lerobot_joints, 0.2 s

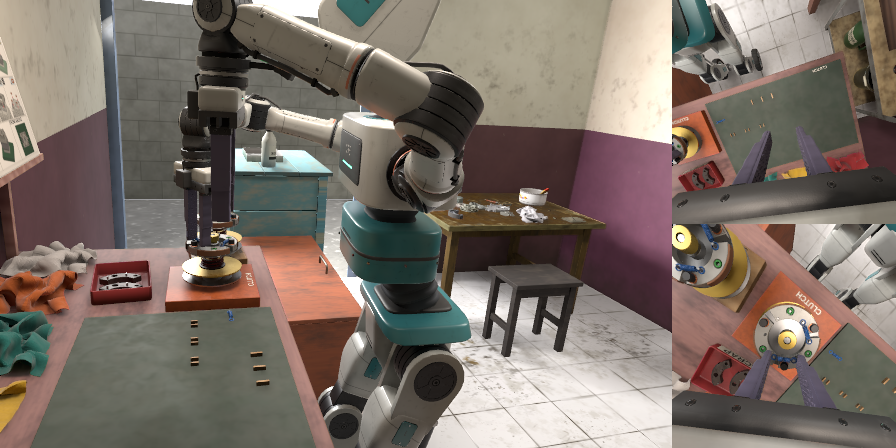R joints 101 18 -95 88 -80 89 -146, 471 -46 992, 0 0 -100, -58 82 0, 45. L joints 144 60 -118 93 -63 109 26, 406 372 1177, 0 0 -100, 8 100 0, 44. Torso joints 373. Base. Camera 390 1071 1368, -20 -94 -29, -98 19 7
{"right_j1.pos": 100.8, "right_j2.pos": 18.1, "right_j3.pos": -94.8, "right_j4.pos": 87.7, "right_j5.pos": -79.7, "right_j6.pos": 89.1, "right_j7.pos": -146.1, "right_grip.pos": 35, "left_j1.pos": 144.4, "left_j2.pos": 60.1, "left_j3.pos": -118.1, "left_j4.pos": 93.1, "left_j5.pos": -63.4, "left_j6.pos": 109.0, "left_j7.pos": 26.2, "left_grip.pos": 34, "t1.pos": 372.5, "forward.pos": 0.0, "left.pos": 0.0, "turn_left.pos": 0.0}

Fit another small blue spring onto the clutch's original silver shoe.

{"right_j1.pos": 100.7, "right_j2.pos": 18.1, "right_j3.pos": -95.0, "right_j4.pos": 88.0, "right_j5.pos": -79.9, "right_j6.pos": 88.8, "right_j7.pos": -145.9, "right_grip.pos": 38, "left_j1.pos": 144.4, "left_j2.pos": 60.0, "left_j3.pos": -118.1, "left_j4.pos": 93.0, "left_j5.pos": -63.4, "left_j6.pos": 109.0, "left_j7.pos": 26.1, "left_grip.pos": 34, "t1.pos": 372.2, "forward.pos": 0.0, "left.pos": 0.0, "turn_left.pos": 0.0}
